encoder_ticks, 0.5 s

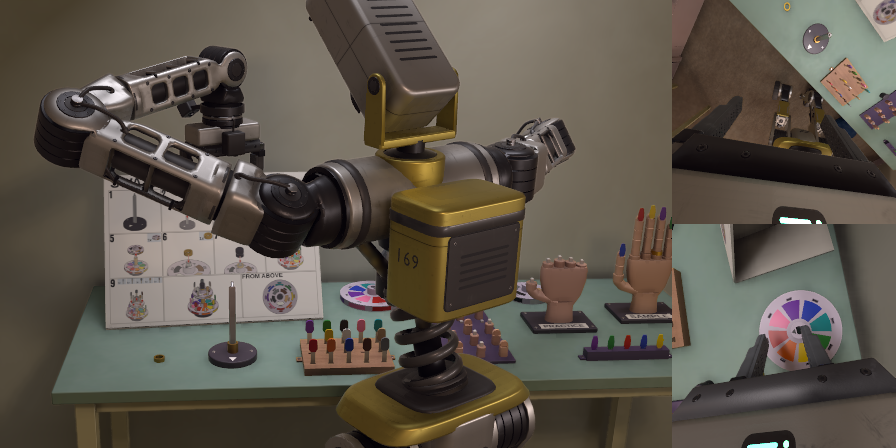R joints 91 65 -122 85 -54 40 -64, 484 -326 76, 25 46 -86, 88 -48 -1, 46. L joints 125 52 -91 126 123 -98 77, 295 171 365, 0 0 -100, 0 -100 0, 110. Torso joints 434. Base. Camera -931 851 774, 76 -57 -31, -59 -81 3
3088,2785,659,3018,1438,2504,1324,46,3466,2636,1017,3484,3450,930,2923,110,434,0,0,2048

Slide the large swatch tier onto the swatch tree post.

3043,2743,670,2944,1458,2483,1324,46,3466,2636,1017,3484,3450,930,2923,110,434,0,0,2048
